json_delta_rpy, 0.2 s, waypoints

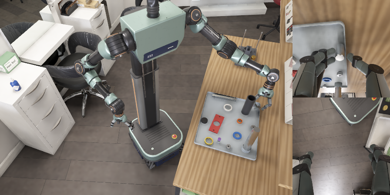R 160 -338 816, 0 0 -100, 64 77 0, 126, tips 0 -75 146, 12 74 147, -12 74 147. L 552 490 885, 18 -29 -94, 85 53 1, 26, tips 0 22 145, 12 -21 147, -12 -21 146. Base. Camera 1017 -549 2129, -58 28 -77, 50 87 -6

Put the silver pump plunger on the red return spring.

{"right": {"position": {"x": -0.8, "y": 0.5, "z": 0.4}, "thumb": {"thumb_x": 0.0, "thumb_y": 0.1, "thumb_z": 0.0}, "index": {"index_x": 0.0, "index_y": -0.1, "index_z": 0.0}, "middle": {"middle_x": 0.0, "middle_y": -0.1, "middle_z": 0.0}}, "left": {"position": {"x": 0.0, "y": 0.0, "z": -4.0}, "rotation": {"roll": -0.3, "pitch": 0.4, "yaw": 0.1}, "grip": 0.00, "thumb": {"thumb_x": 0.0, "thumb_y": -10.4, "thumb_z": 0.0}, "index": {"index_x": 0.0, "index_y": 11.5, "index_z": 0.0}, "middle": {"middle_x": 0.0, "middle_y": 10.7, "middle_z": 0.0}}, "base": {"forward": -0.3, "left": 0.3, "turn_left": 0.0}}
